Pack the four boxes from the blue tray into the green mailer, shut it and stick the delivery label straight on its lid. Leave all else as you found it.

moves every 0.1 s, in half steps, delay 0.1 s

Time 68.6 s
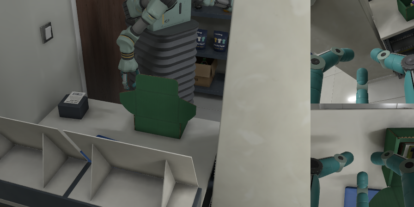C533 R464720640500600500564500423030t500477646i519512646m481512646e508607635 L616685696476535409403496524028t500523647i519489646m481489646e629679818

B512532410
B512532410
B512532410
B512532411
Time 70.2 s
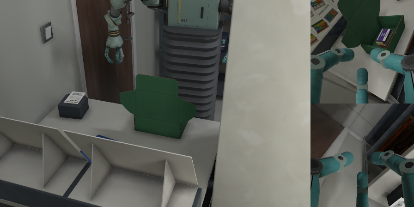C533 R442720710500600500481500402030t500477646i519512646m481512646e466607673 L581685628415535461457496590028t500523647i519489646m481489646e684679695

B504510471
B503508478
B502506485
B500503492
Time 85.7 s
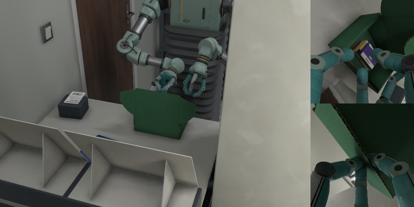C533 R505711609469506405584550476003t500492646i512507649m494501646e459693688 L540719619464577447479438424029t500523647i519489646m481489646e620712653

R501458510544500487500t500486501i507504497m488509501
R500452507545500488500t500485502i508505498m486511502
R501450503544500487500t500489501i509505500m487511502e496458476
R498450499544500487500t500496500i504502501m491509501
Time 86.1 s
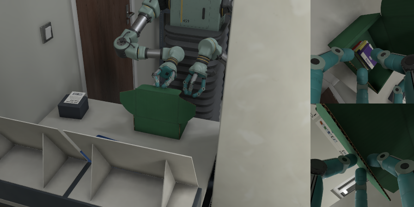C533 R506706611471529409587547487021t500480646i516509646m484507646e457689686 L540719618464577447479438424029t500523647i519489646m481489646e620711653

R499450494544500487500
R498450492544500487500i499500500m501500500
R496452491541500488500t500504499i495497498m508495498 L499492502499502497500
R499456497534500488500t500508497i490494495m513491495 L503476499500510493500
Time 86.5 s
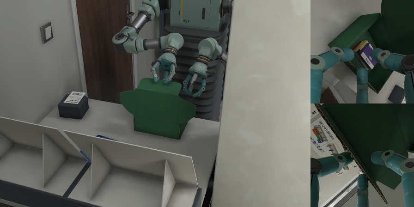C533 R505699610473552419590543498034t500476646i520512647m476515647e457681682 L540719618464577447479438424029t500523647i519489646m481489646e620712653

R501462506527500491500t500509497i490494495m512492495 L505454496500518486500e490460460
R506468520t500497502i504502502m497501502 L507432493501526479500
R507472530509500496500t500494503 L508418491500532474500
R497468538506498494500 L507416488502534471500
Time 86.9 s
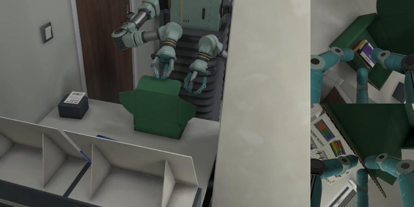C533 R505693610477566428592538505014t500483644i512507643m488507643e457673678 L541714618465579450470439426029t500523646i519489646m481489646e619707648

R478460535506498490500m497502501 L508418484500536469500
R443454516511496483500 L505426473503536469500e487406442
R410454493518494476500 L504436460502536471500e486420455
R387458469523494472500 L501454439507536471500e482434465
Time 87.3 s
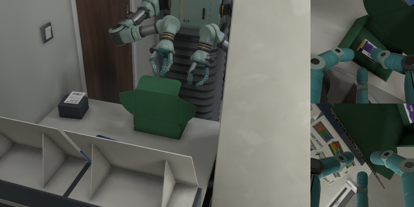C533 R503688615481570431594533507029t500477647i519511647m480511647e452668680 L542702615469584456447446435029t500523647i519489646m481489646e619690636

R377466455525492468500 L498470418507536471500e477448473
R377480448526492467500 L495486400508536472500e460470481
R378498449526492467500 L495498392507536474500
R384528462526492467500 L495510400508538477500
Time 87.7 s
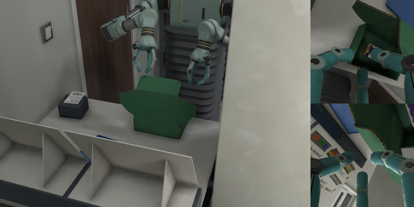C533 R485683609495580441598516514029t500477647i520511647m480512647e442666687 L542696603476590465427459446029t500523647i519489646m481489646e616680631

R391554478526492467500 L496518410504540479500
R401576496525494468500 L497522422502542482500
R409586509523494472500 L497522434498542485500
R424580516518496476500 L497522448499538487500
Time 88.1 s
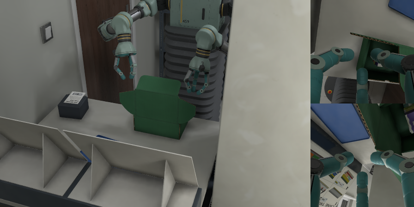C533 R467691604514588454598495519029t500477647i520511647m480512647e438669692 L541699587480594473412471462029t500523647i519489646m481489646e607679630

R441566515513496482500 L499518461499530490500
R465540511509498489500 L501510477500520493500
R484518506
R498504503501500498500
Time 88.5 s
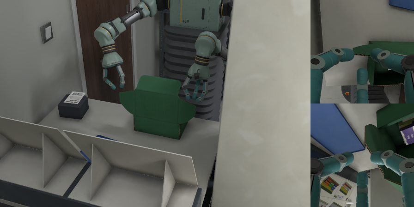C533 R457702606525589462596481520029t500477647i520511647m480512647e437673695 L540702580482596477405477479029t500523647i519489646m481489646e600680630

hold
hold
hold
hold
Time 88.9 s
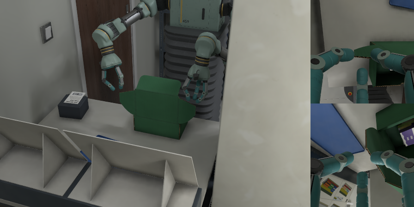C533 R456703606526589463596480520029t500477647i520511647m480512647e437673695 L540702579482596477405478480029t500523647i519489646m481489646e600680630

hold
R504498500 L503496502
hold
L503496502
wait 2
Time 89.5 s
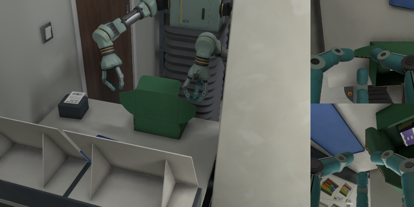C533 R456704606526589463596480520029t500477647i520511647m480512647e437673695 L540702579482596477405478480029t500523647i519489646m481489646e600680630

hold
R512518500e516520494 L496520502499502502500e484522511
R522538500497502501500 L492542502497504501500e479536518
R530552498 L491558504e478546524
R528548497 L491554504
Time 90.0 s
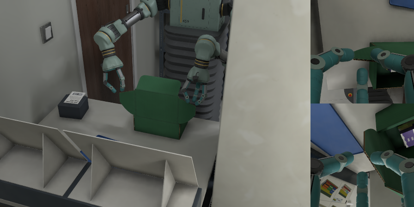C533 R458707606526589462596480520029t500477647i520511647m480512647e438676695 L539706579482596477404477482029t500523647i519489646m481489646e599682631

R521532497500502500500 L494536506
hold
L501504506
Rt500505500i496498500m504498500 Lt500496500i497502500m503501500
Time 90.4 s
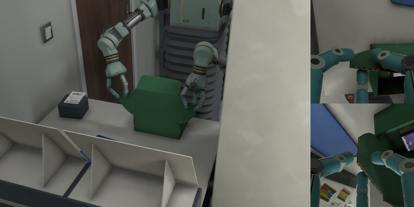C533 R461713605525589462596481519029t500477647i520511647m480512647e441680695 L538713579482595477404477482029t500523647i519489646m481489646e597687634

Rt500506500m504497500 L502498504t500495500m503502500
Rt500506500i495498500m504497500 Lt500495500i497502500m503502500
Rt500506500i495497500m505497500 Lt500495500i496502500m503502500
Rt500506500i496497500m505498500 Lt500495500m503502500
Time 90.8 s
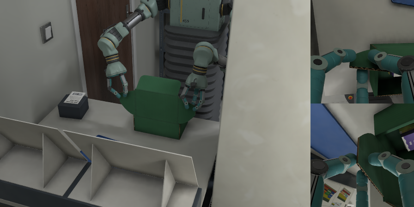C533 R461713605525589462596481519019t500483647i516509647m484509647e441680695 L538713579482595476404477482021t500517647i516491646m484491646e598688634

Rt500506500i495497500m505498500 Lt500495500i496502500m504502500
Rt500506500i495497500m505497500 Lt500495500i496502500m504502500
Rt500506500i495497500m505497500 Lt500495500i496502500m504502500
Rt500506500i499500500m505497500 Lt500495500i496502500m504502500
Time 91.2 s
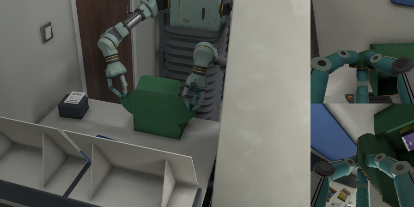C533 R461713605525589462596481519007t500490647i511506647m490506647e441680695 L538713579482595476404477482010t500511647i512493646m488493646e597688634

Rm505497500 Lt500495500i496502500m504502500
Rt500503498i496498498m502499499 Lt500494500i496502500m499500500
Rt500508495i489493494m508495494 Li496503500
Rt500513492i482489489m515491489 Li496503500m499500499
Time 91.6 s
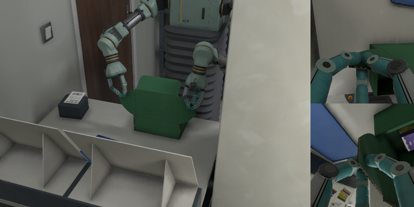C533 R461713605526589462596480519003t500493648i511507648m493504647e441680695 L538713579482595476404477482004t500507648i508495647m488493647e597688634

Rt500517490i478487485m519489486 Lt500497498i499501499m502502499
Ri479487486 Lt500491495i492505494m510506495
Lt500486492i485509490m517510491
Lt500488493i487508491m514509492
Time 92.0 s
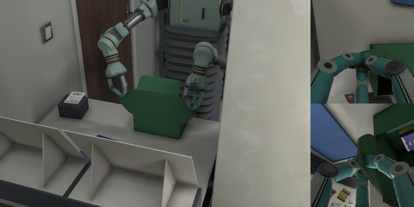C533 R461713605526589462596480519000t500494647i509506647m494504646e441680695 L538713579482595477404477482001t500505647i506495646m489493646e597688634

Rt500515491
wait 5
R500494504
hold
hold
R501496503
hold
hold
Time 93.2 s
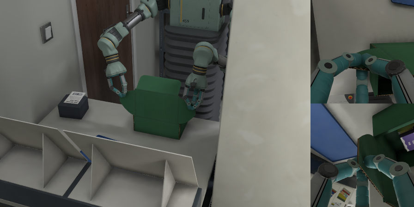C533 R461713605526589462596480519000t500494646i509506647m494504646e440680695 L538713579482595477404477482000t500505647i506496646m490494646e597688634

R504496512502512497500 L505496510503486502500
R509496520504524493500 L507496519510472504500
R512496526506536490500 L510496525513460506500
R513496527506540487500 L508498529515456507500
R514496526507540485500 L506498528515454507500
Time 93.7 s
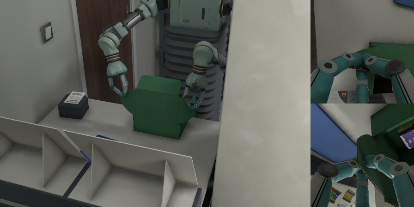C533 R461713607524589461597477509000t500494646i509506647m494504646e439681697 L539713581483596478407477471000t500505647i506496646m490494646e598688634

R516498524507540485500m517490488 L504498527516454508500
R518498523505540484500 L502496527515456510500
R519498522505542484500 L500496526514456511500
R522498521504542483500 L498496529513456513500t500487493i485509490m513510491
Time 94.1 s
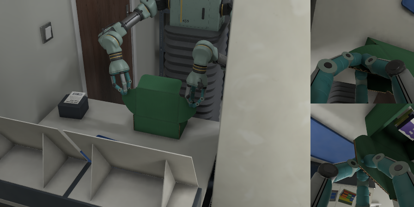C533 R463713611522589459594470486000t500494647i510505647m495504646e437682701 L540713585484597482419477446000t500505646i507496646m491493646e600687633

R526496519501540484500 L495496530513456513500t500486492i484510489m515512490e503506502
R527496517501540484500 L493496529513456513500t500485491i482511487m517513488
R527496517499540483500 L491496530510456514500
R528498515499540483500 L490498527508456517500
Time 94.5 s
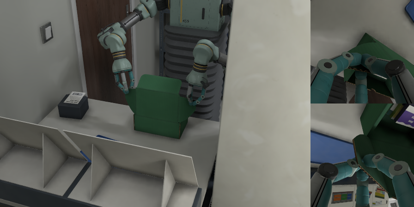C533 R466713614520587456586463465000t500494647i510504647m495504646e435683704 L539713589482597485436477427000t500504646i507496646m492493646e602687633

R528498515496538483500 L490498527506458520500
R529498514495538485500 L490498527502460523500
R529498514492536486500e509524508 L490498527497462527500
R529498511492536486500e512528507 L489498529493462529500
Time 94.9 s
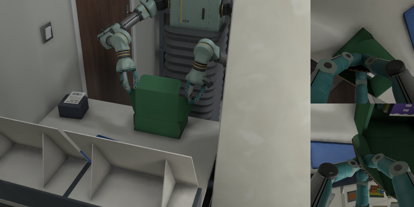C533 R469713616517585451573456448000t500494646i510504647m495503646e434685707 L538713592477596483458475413000t500504646i506496646m491493646e605689634

R529498511492534486500 L488498526492464531500
R529498511492534486500 L488500526491464530500e506558539
R530498509490534486500 L487500525488464530500m517512488
R529500507489534488500 L484502525485464528500
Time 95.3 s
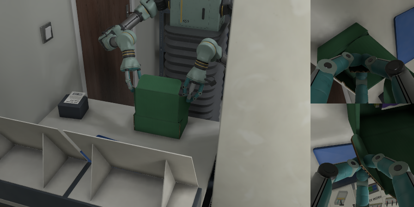C533 R473714617513582445558448437000t500494646i510505647m495504646e436689709 L536714596467591474481467408000t500504646i506496645m491493646e608697639

R530500505487534487500 L482502524482464529500
R530500505487536487500 L481502523480464528500
R531500503486536489500 L481502523480464528500
R532506509482534491500 L481506526478466527500
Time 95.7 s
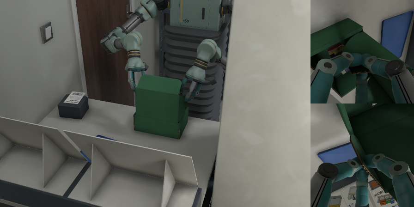C533 R477714618507578438541441430000t500495646i510505647m494503646e438694710 L533714599461583459505458409000t500504646i506496645m491494646e609706646

R535512515477532492500 L484512533477468525500m518511488
R537518521472532492500 L485518538477468525500i483510488
R536524525469530490500 L488522542476470527500
R530532531466514490500 L497532543476486527500
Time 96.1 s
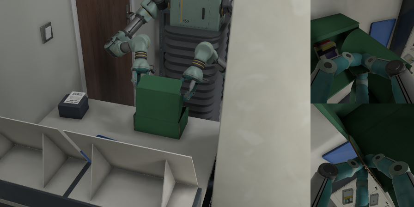C533 R481716619498571429524432431000t500495646i510505647m494503646e443701712 L531716602460572443528451418000t500505646i506496645m490494646e607716656

R519542538465494492500 L507542542475506529500
R509550541464476496500 L518550540472524525500
R505558541467468500500 L522558536473534521500
R503562537467464507500 L523562531470536514500
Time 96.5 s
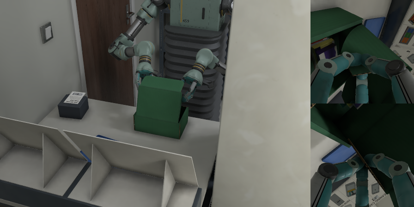C533 R484721624498557418518419444000t500495646i511505648m494503646e445710725 L531722608452557433539446426000t500505647i506496645m490493647e617723666

R499562532471464512500 L522564526470536507500e606490541
R499548523479474510500 L514548519476528504500
R500528514489484507500
hold
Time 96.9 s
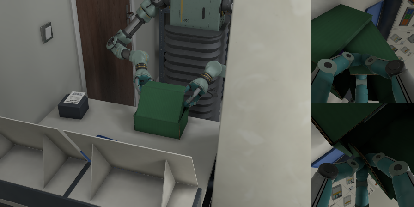C533 R484731629511543410531413462001t500495646i512505648m494503646e440711740 L534731612438543435530436429001t500505646i506496645m489492647e635722673

L500504504
hold
L500500504
R503498502t500512492i479490486m515492489 Lt500487493i486508491m516511489
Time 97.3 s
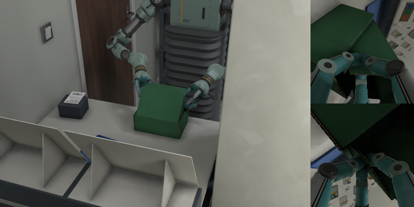C533 R484732629513541410533412465001t500495646i512505648m494503646e440711742 L535732612435541436528435430001t500505646i506496645m489492648e637721674

Rt500500497i490496493m504498496 Lt500489494i488507493m514510491
Rt500487500i503504497m491506500 Lt500490495i490506494m512509492
Rt500486501i508507499m487508502 Lt500491496i491505495m511508493
Rt500486501i509507499m486510502 Lt500492496i492505496m510508494
Rt500490501i507505501m489509502 Lm510507494
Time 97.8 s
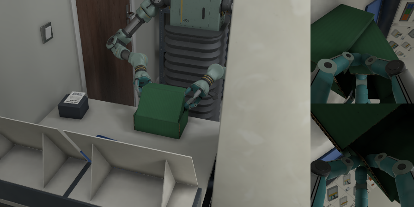C533 R484732629513541410533413465013t500485646i513507646m488506645e440711742 L535732612435541436528435430001t500505647i506496646m489492648e637721674

Ri503502500m496503500 Lt500492496i493504496m509507494
Rt500496500i501500500m500500501 Lt500493496
R498496511t500496501m502498500 Lm509506494
R496490526
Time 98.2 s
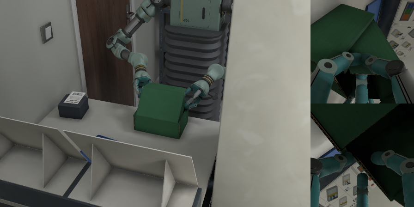C533 R484732629513541410533413465031t500477646i520512646m479513647e440710742 L535732612435541436528435429002t500505647i506496646m488492648e638721674

R489482543 Lm509506495
R477474554 Li494504497
R462466552501500498500t500492500i508505500m492505500 Lt500493497
R445462541504502498500t500489500i512507500m488507500 Lm509505495
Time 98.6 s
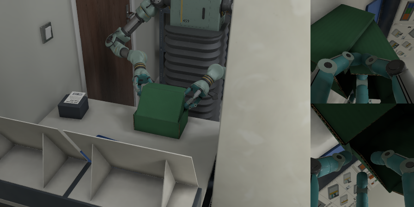C533 R483730634513542410533413464032t500474647i520511646m480511647e437709747 L535732612435541436528435429002t500506647i507496646m488493648e638721674

R436452519513506494500
R438444494525510487500
R446434473534514484500
R455430462541516481500
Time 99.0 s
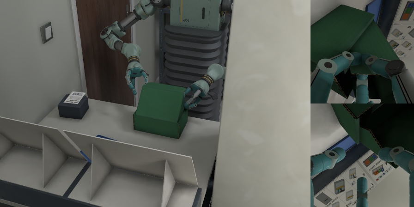C533 R474724639512546412529414459056t500463647i531518646m469518647e429699750 L534732612435541436528435429002t500506647i507496646m488493648e638721674

R467426458543516480500
R482424458543516480500
R508422458544516483500
R537416457545516488500
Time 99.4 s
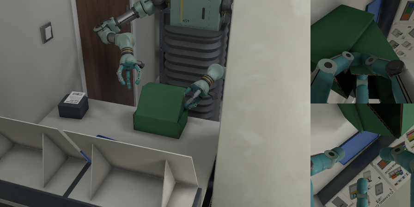C533 R467713632511564424515423438058t500463647i532518646m468518647e424687736 L534732612435541436528435429002t500506647i507496646m488493648e638721674

R566414456546516494500
R591418458544516497500
R603434461546516498500
R604454467543518499500
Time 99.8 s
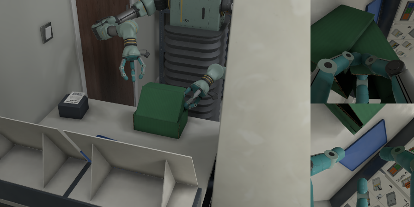C533 R474701625509580440505440420058t500463647i532518646m468518647e427675712 L534732612435541436528435429002t500506647i507496646m488493648e638721674

R598478472543524499500
R588500477540528500500 Lm508505495
R578518481539530501500
R573532482539532501500
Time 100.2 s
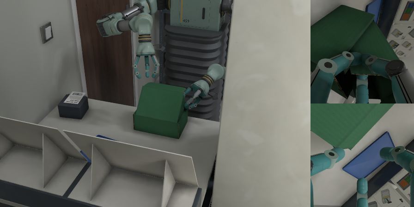C533 R490697620504592460494461408058t500463647i532518646m468518647e438662690 L535732612435541436528435429002t500506647i507497646m488493647e638721674

R569542485538532500500
R569548485538532500500
R560548488534528498500
R546546491529520499500
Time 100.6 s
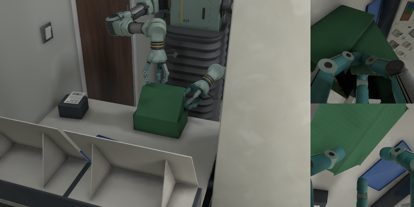C533 R502703618499598481477481404058t500463647i532518646m468518647e452656677 L535732612435542436528435429002t500506647i507497646m488493647e638721674

R527544496523512498500
R513544499518506497500 Li493503496
R503536502515502495500
R501522503
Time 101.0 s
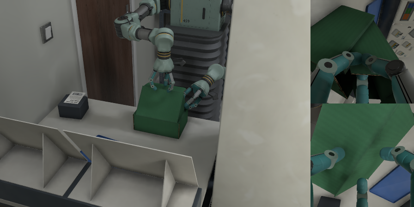C533 R508711617498600496468496405058t500463647i532518646m468518647e462657671 L535732612435541436528435429002t500506647i507497646m488493647e638721674

Lt500494497i494503497m507504496
R498502503 Lt500495498i495502498m506504497
hold
hold
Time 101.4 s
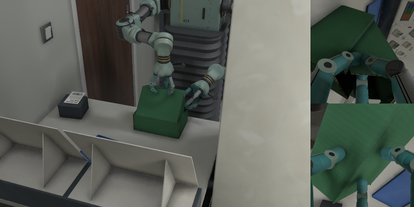C533 R508714617500600500468500405058t500463647i532518646m468518647e463658671 L535732612435542436527435429002t500505647i507496646m488493647e638721674

Lt500495497
hold
L496498502
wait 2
L496498502
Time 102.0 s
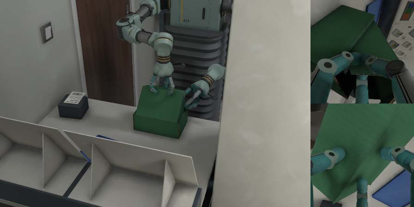C533 R508714617500600500468500405058t500463647i532518646m468518647e463658671 L535732612435541436527435429003t500505647i507496646m488492647e638721674

Rt500499500
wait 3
Lt500499498i498501498m504503497
Lt500508500i505497500m498499499
Lt500513499i511493500m493497499
Lt500514500i512492501m492496500
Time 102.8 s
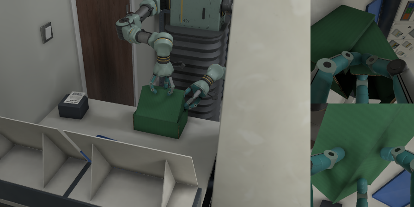C533 R508714617500600500468500405058t500463647i532518646m468518647e463658671 L534732612435542436527435429005t500507646i508496646m488493647e637721674

Lt500511500i511492501m492496500
Li505497500m494497500
Rt500501500
Li502499501
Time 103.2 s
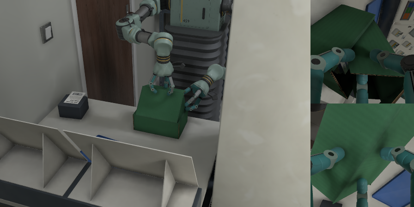C533 R508714617500600500468500405058t500463647i532518646m468518647e463658671 L534732612435541437527435429028t500522646i519489646m480488646e637721674

L509498513
L522496526
L541494533i502498501
L557490534t500501500
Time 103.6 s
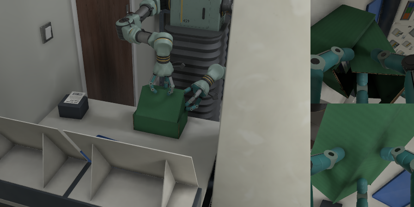C533 R508714617500600500468500405058t500463647i532518646m468518647e463658671 L535732613435541437527435429031t500523646i520489646m478487646e639721675

L564476515500500496500m501500500
R501498503497500501500 L562456492502500489500t500501500
R498500506489502502500 L541428465507500478500
R498502511479502508500e480516513 L513404449510502469500
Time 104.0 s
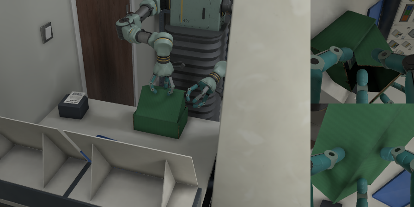C533 R508714617500600500468500405058t500464647i532518646m468518647e463659671 L545730616436543437526435429033t500524646i521488647m478487646e648717676

R496504514469502511500e471522520 L486388439513502461500m500501500
R497504512464502512500 L472384435513504456500
R497502512462500511500t500499500 L460392432516506456500
R501502510462500511500 L448406429519508460500
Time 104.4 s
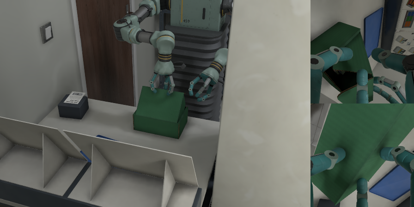C533 R508715617495599487467486407057t500464646i532518646m468518647e459661673 L546715607444558440514435425033t500524646i521488647m479488646e643705656

R501502510471500508500 L431434426522510469500e383416397
R501502506482500505500 L413464424525512480500
L402500426526514488500
Rt500499501 L399528431526516493500
